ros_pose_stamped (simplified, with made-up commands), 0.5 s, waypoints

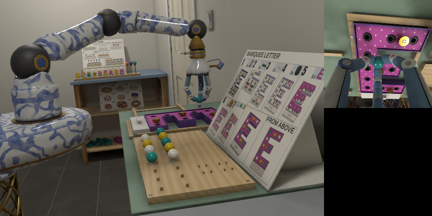R 625 -94 74, -1 -1 -100, -76 -65 1, 19, tips 0 -16 145, 15 9 146, -16 9 145. Base. Camera -128 -1035 304, 51 83 -21, 84 -54 -7
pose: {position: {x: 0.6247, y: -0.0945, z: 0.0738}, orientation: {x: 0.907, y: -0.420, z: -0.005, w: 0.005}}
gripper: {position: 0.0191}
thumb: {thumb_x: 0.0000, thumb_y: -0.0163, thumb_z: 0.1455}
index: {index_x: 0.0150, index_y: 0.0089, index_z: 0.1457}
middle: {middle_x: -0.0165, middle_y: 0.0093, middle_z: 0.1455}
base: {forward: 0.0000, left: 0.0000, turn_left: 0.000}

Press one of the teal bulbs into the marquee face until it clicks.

pose: {position: {x: 0.6713, y: -0.0819, z: 0.0589}, orientation: {x: 0.907, y: -0.420, z: 0.001, w: 0.000}}
gripper: {position: 0.0044}
thumb: {thumb_x: 0.0000, thumb_y: -0.0026, thumb_z: 0.1387}
index: {index_x: -0.0034, index_y: -0.0020, index_z: 0.1340}
middle: {middle_x: 0.0025, middle_y: -0.0017, middle_z: 0.1345}
